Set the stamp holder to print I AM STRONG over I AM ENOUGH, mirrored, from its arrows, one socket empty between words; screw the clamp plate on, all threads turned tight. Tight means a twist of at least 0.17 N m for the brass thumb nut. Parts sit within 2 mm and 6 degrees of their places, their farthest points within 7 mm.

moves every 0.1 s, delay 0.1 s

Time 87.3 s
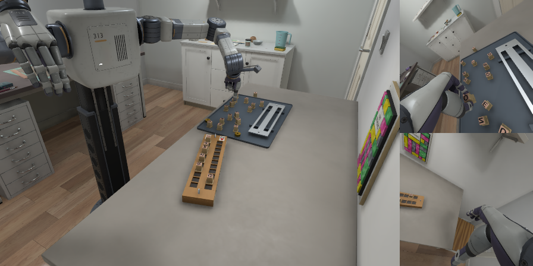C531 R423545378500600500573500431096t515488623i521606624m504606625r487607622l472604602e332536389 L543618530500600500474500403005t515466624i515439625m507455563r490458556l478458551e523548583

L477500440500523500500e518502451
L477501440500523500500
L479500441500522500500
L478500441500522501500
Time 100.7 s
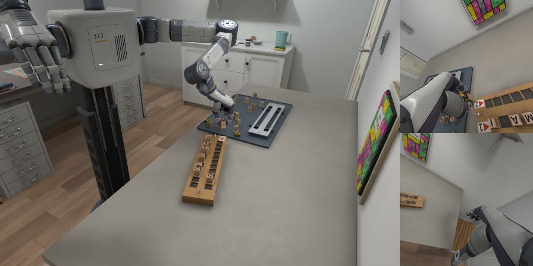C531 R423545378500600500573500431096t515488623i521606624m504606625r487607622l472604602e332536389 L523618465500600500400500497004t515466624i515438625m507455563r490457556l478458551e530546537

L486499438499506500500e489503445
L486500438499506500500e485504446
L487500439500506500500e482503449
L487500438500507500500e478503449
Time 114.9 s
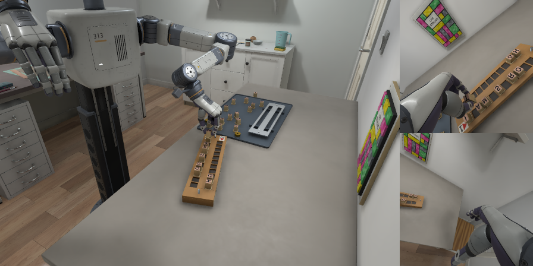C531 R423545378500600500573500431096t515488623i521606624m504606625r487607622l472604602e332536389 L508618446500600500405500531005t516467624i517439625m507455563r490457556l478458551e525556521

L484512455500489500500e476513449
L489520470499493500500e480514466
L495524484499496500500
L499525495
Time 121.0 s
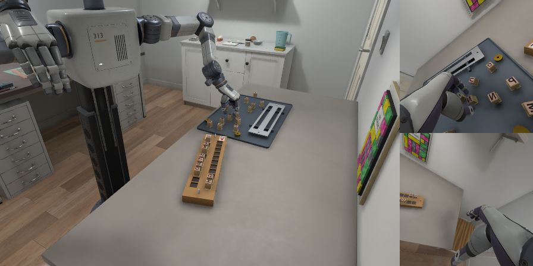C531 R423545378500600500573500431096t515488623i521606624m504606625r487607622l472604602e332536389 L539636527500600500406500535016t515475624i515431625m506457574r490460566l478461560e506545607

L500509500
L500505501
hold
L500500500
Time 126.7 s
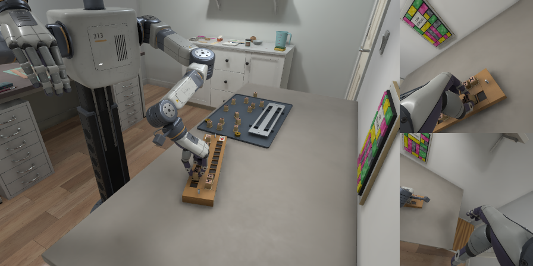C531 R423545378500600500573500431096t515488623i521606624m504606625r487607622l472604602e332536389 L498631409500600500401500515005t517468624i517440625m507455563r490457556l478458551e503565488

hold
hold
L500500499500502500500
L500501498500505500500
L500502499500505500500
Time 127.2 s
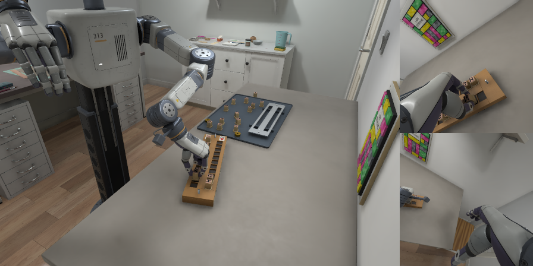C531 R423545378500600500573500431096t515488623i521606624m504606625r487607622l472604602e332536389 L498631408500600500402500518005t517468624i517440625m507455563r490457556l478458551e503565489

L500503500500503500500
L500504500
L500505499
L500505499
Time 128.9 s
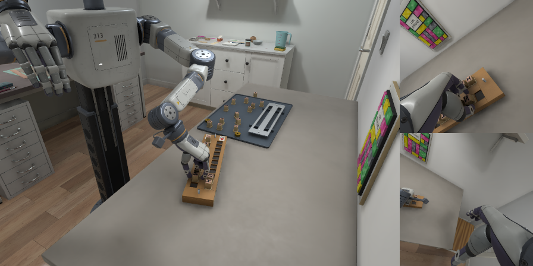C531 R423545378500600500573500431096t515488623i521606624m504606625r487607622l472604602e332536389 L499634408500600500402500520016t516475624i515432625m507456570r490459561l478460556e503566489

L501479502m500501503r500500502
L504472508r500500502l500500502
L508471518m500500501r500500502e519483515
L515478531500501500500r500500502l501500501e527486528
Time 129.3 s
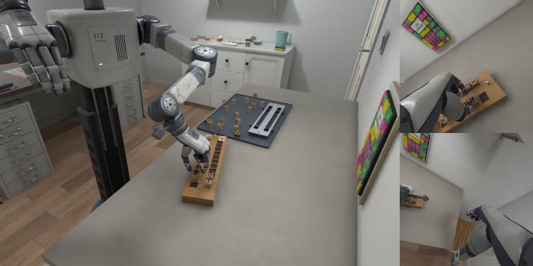C531 R423545378500600500573500431096t515488623i521606624m504606625r487607622l472604602e332536389 L500624410500600500402500520016t516475624i515432625m507457574r490459565l478460558e508560492

L520487542e531490539
L525495550500501500500e531493546
L526499553e529494551
L526500554500501500500e525494553
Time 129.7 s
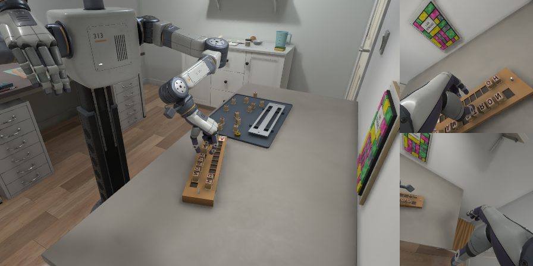C531 R423545378500600500573500431096t515488623i521606624m504606625r487607622l472604602e332536389 L509619429500600500402501522016t516475624i515432625m507457574r490459566l479460559e521557511

L526500553
L526500553501501501500
L526501554501502501500
L526500554e508492561
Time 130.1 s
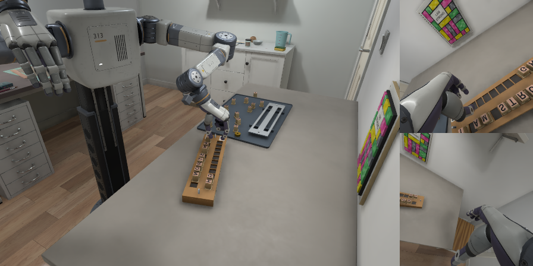C531 R423545378500600500573500431096t515488623i521606624m504606625r487607622l472604602e332536389 L520619452500600500403500523016t516475624i515432625m507457574r490459566l479460559e529555537

L526500554500501500500e503490561
L526500553500501500500e498491561
L526501553500501500500e493492562
L526501553500501500500e488491562
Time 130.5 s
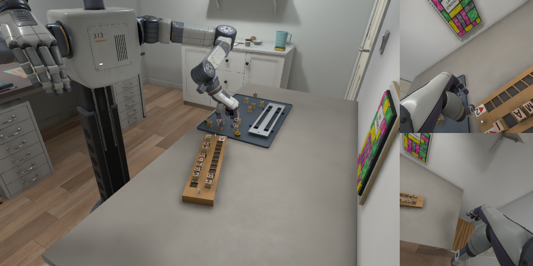C531 R423545378500600500573500431096t515488623i521606624m504606625r487607622l472604602e332536389 L531619475500600500403500525016t516475624i515432625m507457574r490459566l479460559e529551563

L524503551
L520510543501501500500
L515517533501501500500
L509521518
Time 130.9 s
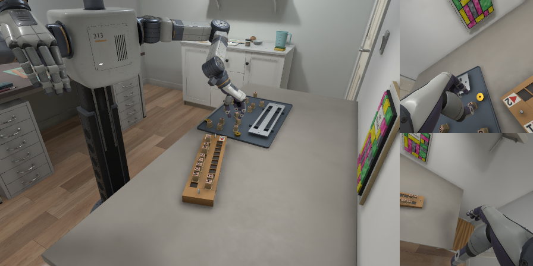C531 R423545378500600500573500431096t515488623i521606624m504606625r487607622l472604602e332536389 L541622495500600500404500527016t516475624i515432625m507457574r490459566l479460559e522550583

L505522507
L502516502
L500508500
hold
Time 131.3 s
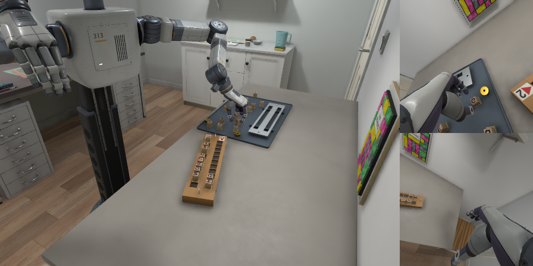C531 R423545378500600500573500431096t515488623i521606624m504606625r487607622l472604602e332536389 L543630498500600500404500527016t516475624i515432625m507457574r490459566l479460559e522551583

hold
hold
hold
hold
L500506500500499500500
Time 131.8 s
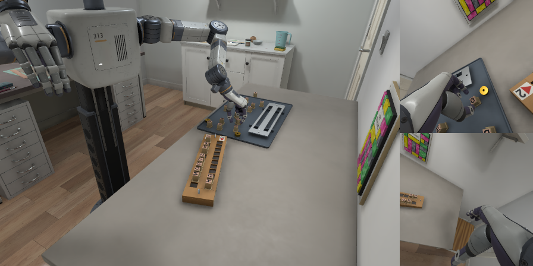C531 R423545378500600500573500431096t515488623i521606624m504606625r487607622l472604602e332536389 L543630498500600500404500527016t516475624i515432625m507457574r490459566l479460559e522551583

L500511499500498500500
L500515499
L500515499
L500513500
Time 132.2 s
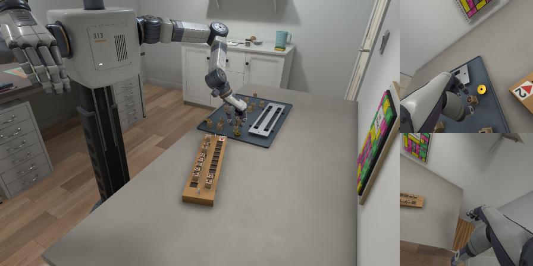C531 R423545378500600500573500431096t515488623i521606624m504606625r487607622l472604602e332536389 L543636498500600500403500525016t516475624i515432625m507457574r490459566l479460559e523554581

L500509501
hold
L500502500
hold
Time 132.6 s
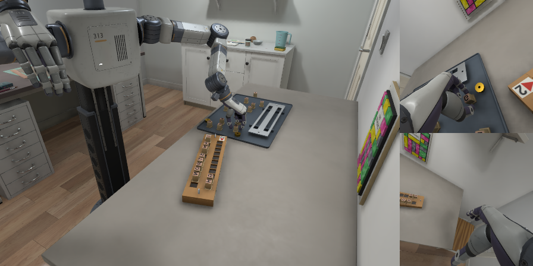C531 R423545378500600500573500431096t515488623i521606624m504606625r487607622l472604602e332536389 L543638498500600500403500525016t516475624i515432625m507457574r490459566l479460559e523555580

Lt500496500i500504500
hold
Lt499496500i500504500
Lt499496500i500504500
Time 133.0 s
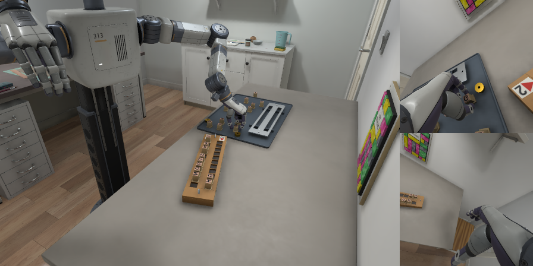C531 R423545378500600500573500431096t515488623i521606624m504606625r487607622l472604602e332536389 L543638498500600500403500525010t515471624i515435625m507456574r490459566l479460559e523555580

Li500504500
Lt500496500i500505500
Lt501500500i500501500
Lt501494498i501506498m500500499r500500499
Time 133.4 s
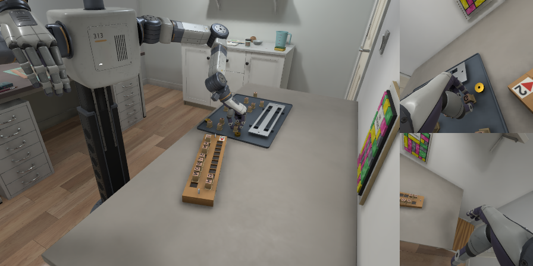C531 R423545378500600500573500431096t515488623i521606624m504606625r487607622l472604602e332536389 L543638498500600500403500525007t515469625i515438626m507456574r490459566l479460559e523555580

Lt501487496i502512496m500500497r500500497l500500497
Lt501483494i503516494
L500497500t501484495m500500497r500500497e501495500
L500491500m500500497r499500497l501499498
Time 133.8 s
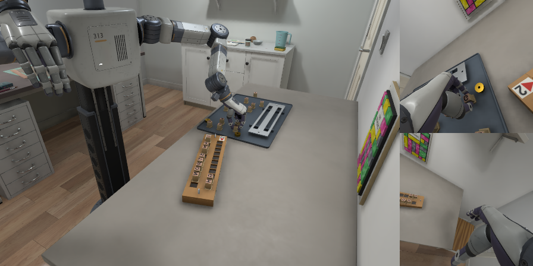C531 R423545378500600500573500431096t515488623i521606624m504606625r487607622l472604602e332536389 L543638498500600500403500525005t515467624i516440625m507456571r491459563l479460556e523554580

L500485500i502516494m500500497l501499498
L499481500t502484495m500500497r500500497l500499498
L500482500
Lm500500497r500499497l500500498
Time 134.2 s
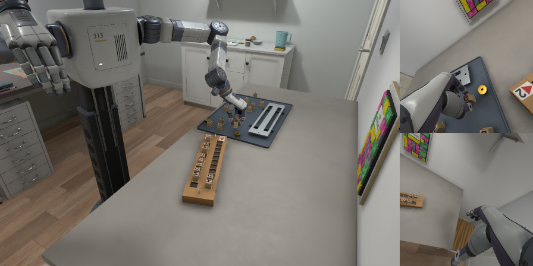C531 R423545378500600500573500431096t515488623i521606624m504606625r487607622l472604602e332536389 L543631498500600500403500525005t515468624i516440625m507456568r490459560l479459554e522551582

L500498500
Lm500500497r500499498l500499498
hold
Lm500499498r500499498l500499498
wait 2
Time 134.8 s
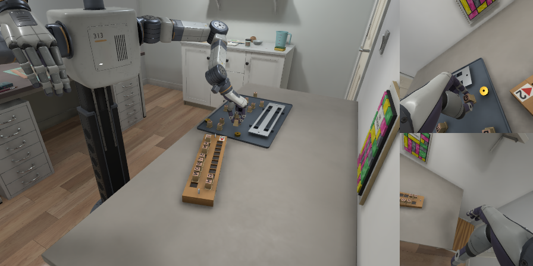C531 R423545378500600500573500431096t515488623i521606624m504606625r487607622l472604602e332536389 L543630498500600500403500525005t515468624i516440625m507455563r490458556l478458551e522551582

L500490499
L498479497
L494473488
L489474477
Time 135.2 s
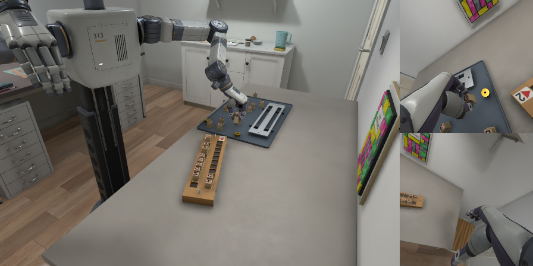C531 R423545378500600500573500431096t515488623i521606624m504606625r487607622l472604602e332536389 L542623496500600500403500525005t515468624i516440625m507455563r490458556l478458551e523550582

L482482461500499500500e515499461
L477492450e518501447
L474497443500499500500
L474499442
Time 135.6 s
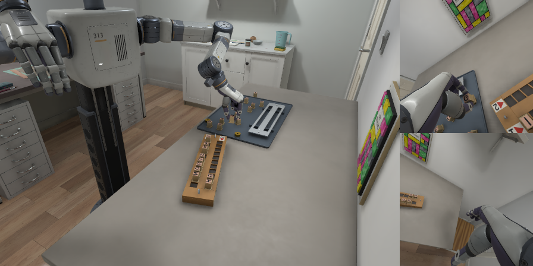C531 R423545378500600500573500431096t515488623i521606624m504606625r487607622l472604602e332536389 L533618477500600500403500524005t515468624i516440625m507455563r490458556l478458551e529551562

L473500442500499500500e504508431
L473500443500499500500e499505433
L473500443500499500500e493505434
L473500442
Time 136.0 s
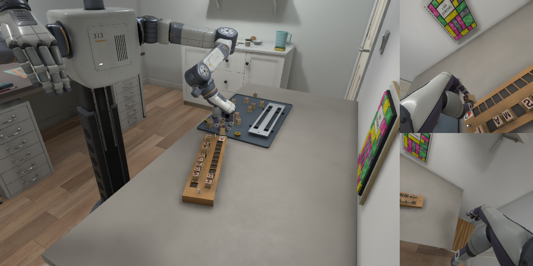C531 R423545378500600500573500431096t515488623i521606624m504606625r487607622l472604602e332536389 L521618452500600500403500522005t515468624i516440625m507455563r490458556l478458551e529553533

L472500442500499500500
L473500443e478506441
L473500442499499500500e473502441
L473500443499499500500
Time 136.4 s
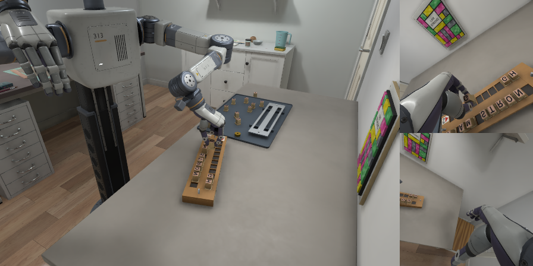C531 R423545378500600500573500431096t515488623i521606624m504606625r487607622l472604602e332536389 L509618427500600500402500521005t515468624i516440625m507455563r490458556l478458551e519556507

L473502444
L475505448
L481512460499499499500
L488520473
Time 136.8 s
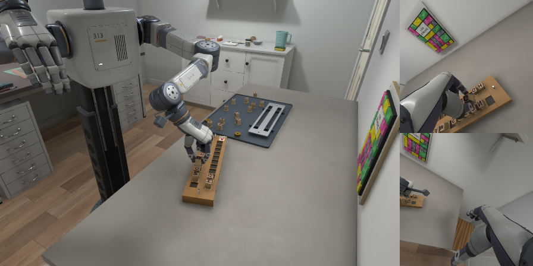C531 R423545378500600500573500431096t515488623i521606624m504606625r487607622l472604602e332536389 L499620406500600500402500520005t515468624i516440625m507455563r490458556l478458551e504559488

L494525486e482521490
L499525495500500500500
L501519500
L501510500
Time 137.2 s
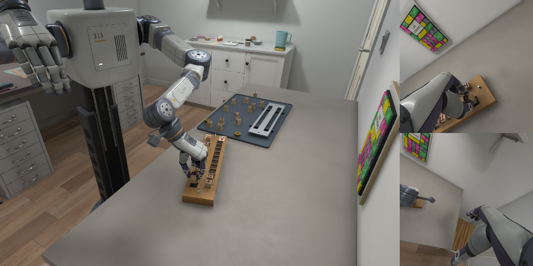C531 R423545378500600500573500431096t515488623i521606624m504606625r487607622l472604602e332536389 L497630402500600500402500519005t515468624i516440625m507455563r490458556l478458551e498566484

L500504500
hold
hold
hold
hold
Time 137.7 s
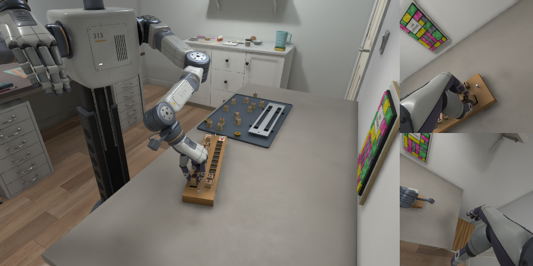C531 R423545378500600500573500431096t515488623i521606624m504606625r487607622l472604602e332536389 L497631402500600500402500519005t515468624i516440625m507455563r490458556l478458551e498567485

L500500500
L499501499
L499502499
L499503499
L499504500
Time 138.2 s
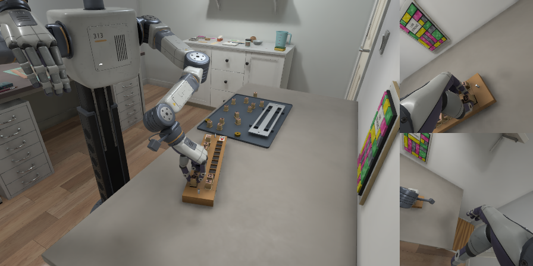C531 R423545378500600500573500431096t515488623i521606624m504606625r487607622l472604602e332536389 L497632401500600500402500519005t515468624i516440625m507455563r490458556l478458551e497567484

L500505500
L500505500e498507501
hold
hold
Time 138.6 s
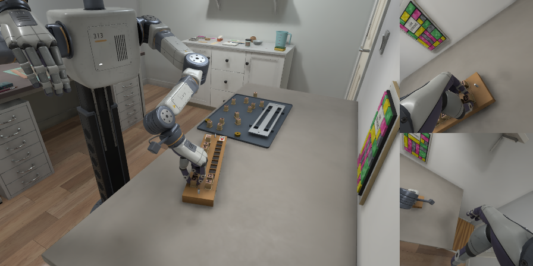C531 R423545378500600500573500431096t515488623i521606624m504606625r487607622l472604602e332536389 L497634401500600500402500519005t515468624i516440625m507455563r490458556l478458551e497569485

L500500500
hold
Lt501489497i502510497
Lt500498499i500502499
Lt500502500i500499500
Lt500504500i499497500
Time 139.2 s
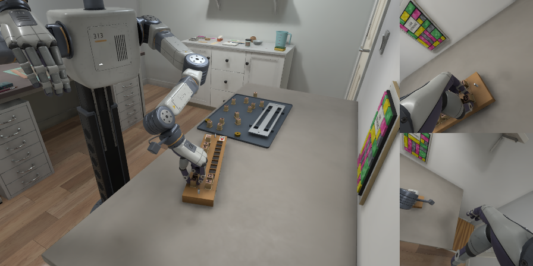C531 R423545378500600500573500431096t515488623i521606624m504606625r487607622l472604602e332536389 L497634401500600500402500519007t515469624i515439625m507455563r490458556l478458551e497569485

Lt500505500i500494500m500500501r500500501l500500501
Lt500505500i500494500m500502504r500500503l500502504
Lt500503500m500501504r500501503l501503504
Lm499501507r500502506l500501503
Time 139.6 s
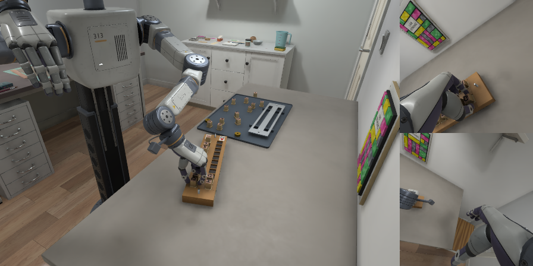C531 R423545378500600500573500431096t515488623i521606624m504606625r487607622l472604602e332536389 L497634401500600500402500519015t515474624i515433625m507456566r490458558l478459553e497569485

L500497500m499500506r500501504l500500502
L500487500m500500506l500500502
L501477503500499500500m500500502r500500502
L505471511500497500500m500500502l500500502
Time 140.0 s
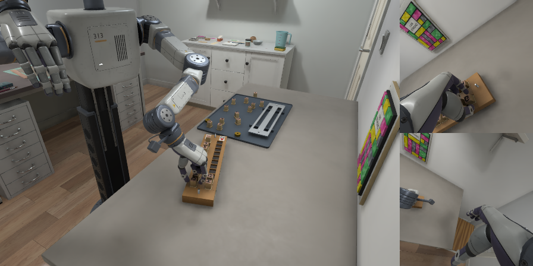C531 R423545378500600500573500431096t515488623i521606624m504606625r487607622l472604602e332536389 L497630401500600500402500519016t515475624i515431625m506457573r490459562l478460556e498567485

L510471522500495500500r500500502
L516479537500491500500r500500502l501500502e528492526
L522489549500488500500e531497534
L526496557500486500500r500500502e531501540
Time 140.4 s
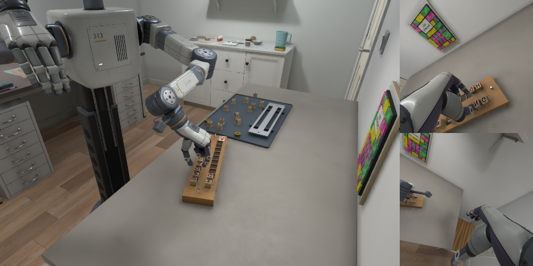C531 R423545378500600500573500431096t515488623i521606624m504606625r487607622l472604602e332536389 L502620413501600499400501509016t515475624i515431625m506457574r490459565l479460558e510564495

L526500559501486501500l500501501e529503544
L526501561501486501500e526504546
L526501560501486500500l500500501e525493546
L526501560501485500500e524477544
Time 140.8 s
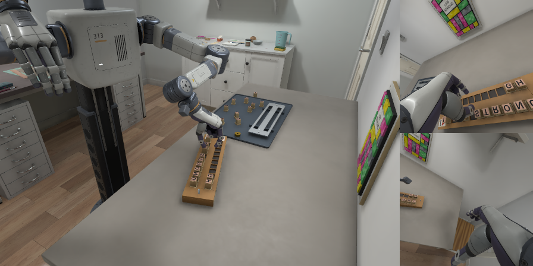C531 R423545378500600500573500431096t515488623i521606624m504606625r487607622l472604602e332536389 L513619438500600499401500489016t515475624i515431625m506457574r490460566l479461559e521564515

L526500560501485500500e521469542
L526501561500485501500e517478548
L526501561500485501500e512490552
L526501560501486500500e507497552
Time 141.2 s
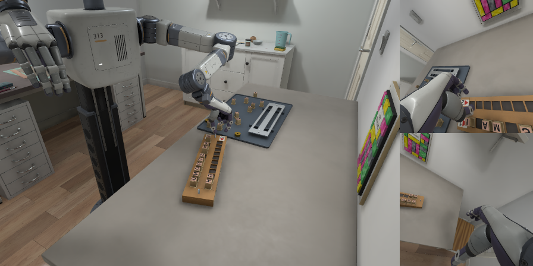C531 R423545378500600500573500431096t515488623i521606624m504606625r487607622l472604602e332536389 L524619464500600499405500468016t515475624i515431625m506457574r490459567l479461560e529555535

L526500560501486500500e504495554
L526500559501486500500e500495553
L526500559501486500500e496495553
L525500559500486500500e493492553
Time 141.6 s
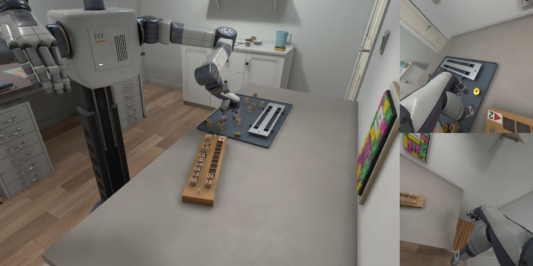C531 R423545378500600500573500431096t515488623i521606624m504606625r487607622l472604602e332536389 L536619490500600500414500449016t515475624i515431625m506457574r490459567l479461560e529553559

L525501560500485500500
L526500560500485500500
L526500559501486500500
L526500560501486500500
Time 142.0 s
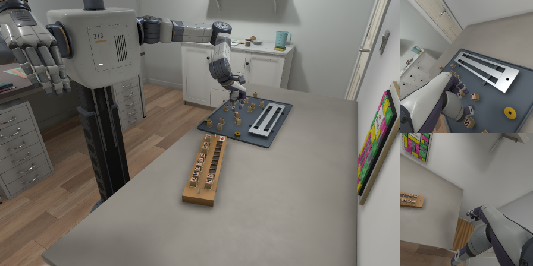C531 R423545378500600500573500431096t515488623i521606624m504606625r487607622l472604602e332536389 L547619515500600499427500432016t515475624i515431625m506457574r490459567l479461560e524550580

L526500559500486500500
L526500560500486500500
L526500559500486500500
L526500559501486500500
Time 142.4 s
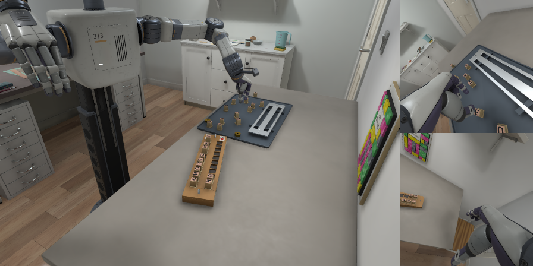C531 R423545378500600500573500431096t515488623i521606624m504606625r487607622l472604602e332536389 L558619541500600500443499418016t515475624i515431625m506457574r490459567l479461560e515547596

L526500559501486500500
L526500559500486499500
L526499560500486499500
L525499559500486500500
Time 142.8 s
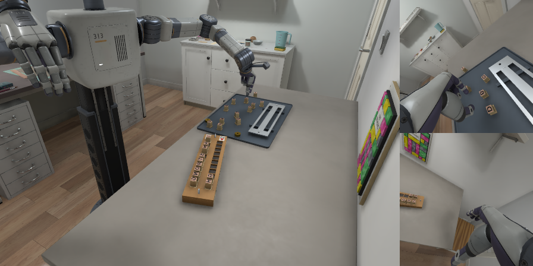C531 R423545378500600500573500431096t515488623i521606624m504606625r487607622l472604602e332536389 L569619566500600500461500408016t515475624i515431625m506457574r490459567l479461560e508545604

L525500560500485500500
L526501559501485499500
L525504555501487499500
L521510547501489500500
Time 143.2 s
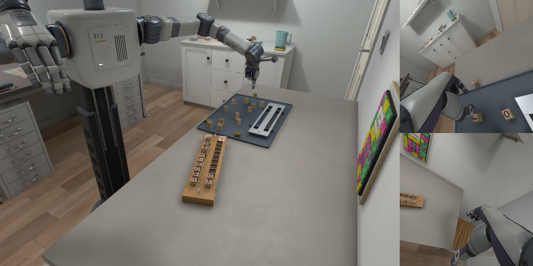C531 R423545378500600500573500431096t515488623i521606624m504606625r487607622l472604602e332536389 L580620592500600500482500402016t515475624i515431625m506457574r490459567l479461560e507544606

L515518536500492500500
L509524521500495500500
L504524508
L501518501501499499500
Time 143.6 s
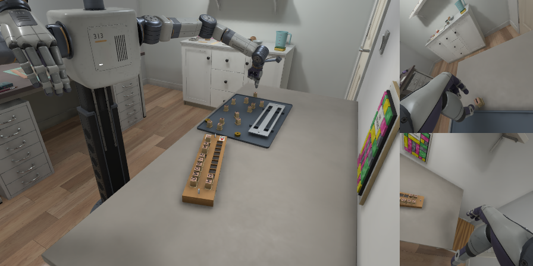C531 R423545378500600500573500431096t515488623i521606624m504606625r487607622l472604602e332536389 L586628605499600499492499400016t515475624i515431625m506457574r490459567l479461560e511547602

L500510500
hold
hold
L500500499
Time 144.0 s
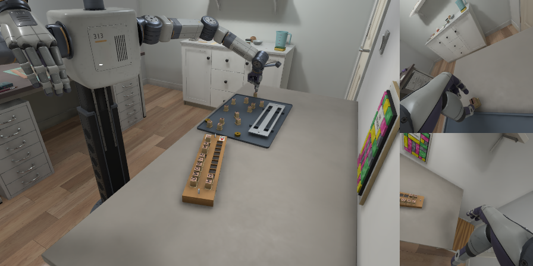C531 R423545378500600500573500431096t515488623i521606624m504606625r487607622l472604602e332536389 L586632605500600500493500400016t515475624i515431625m506457574r490459567l479461560e511548601

hold
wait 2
L499505499500501500500
L499510499
L500514499e506501494
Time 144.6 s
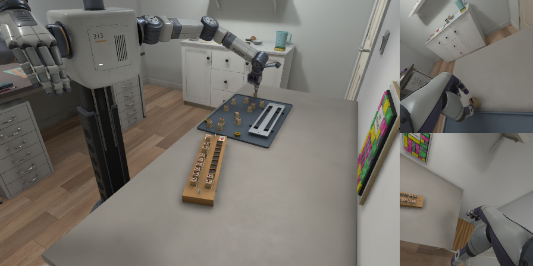C531 R423545378500600500573500431096t515488623i521606624m504606625r487607622l472604602e332536389 L586633605500600500492500400016t515475624i515431625m506457574r490459567l479461560e512548600

L500516499
L500513499
L499510501
hold
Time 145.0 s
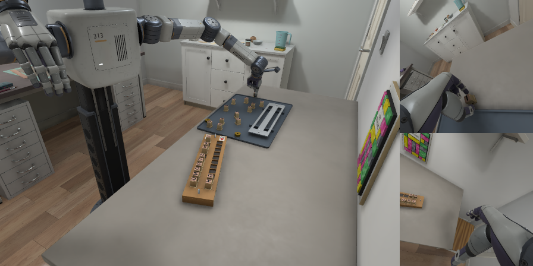C531 R423545378500600500573500431096t515488623i521606624m504606625r487607622l472604602e332536389 L586639604500600500492500400016t514475624i515431625m506457574r490459567l479461560e514549598

hold
hold
Lt500497501i499504500
hold
Lt500496500i500505500
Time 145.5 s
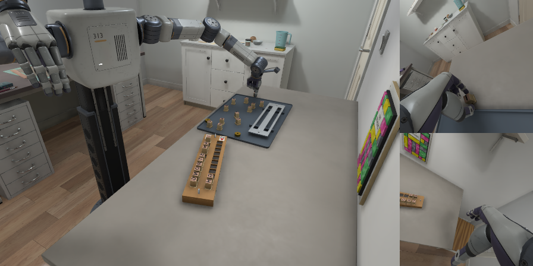C531 R423545378500600500573500431096t515488623i521606624m504606625r487607622l472604602e332536389 L586639604500600500492500400014t514474624i515433625m506457574r490459567l479461560e513549598

Lt501494500i501505500
Li501505500
Lt500495500i500505500
L500500500t500499499i500501499
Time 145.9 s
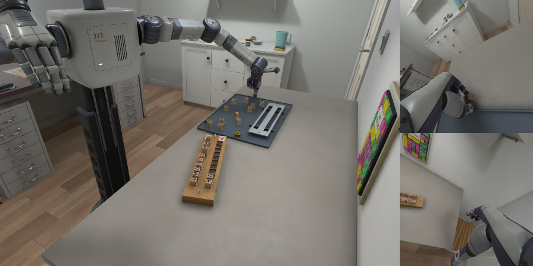C531 R423545378500600500573500431096t515488623i521606624m504606625r487607622l472604602e332536389 L586639605500600500492500400007t515469625i516438626m506457574r490459567l479461560e514550598

Lt501492498i501507498m500500499r500500498l500500499
Lt501486495i502513495m500500497r500500497l500500497
Lt502483494i503516494l501500497
L500499500m500500497r500500497
